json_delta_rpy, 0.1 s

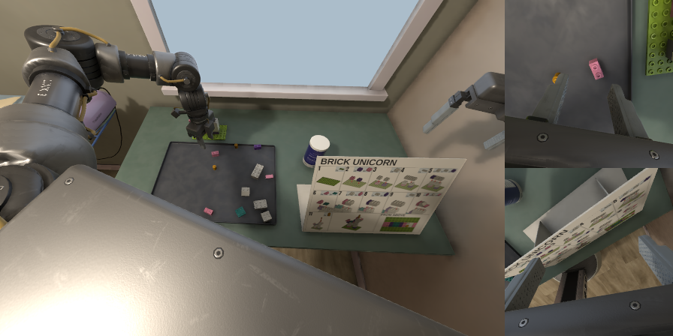R 543 -287 387, 0 0 -100, 0 -100 0, 110. L 486 385 117, 0 1 -100, 100 -2 0, 47. Head 23 58. Camera 114 27 693, 48 20 -85, 39 -92 0

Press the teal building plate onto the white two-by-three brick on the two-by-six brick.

{"left": {"position": {"x": -17.2, "y": -22.3, "z": -4.0}, "rotation": {"roll": 0.0, "pitch": 0.1, "yaw": -3.7}}}
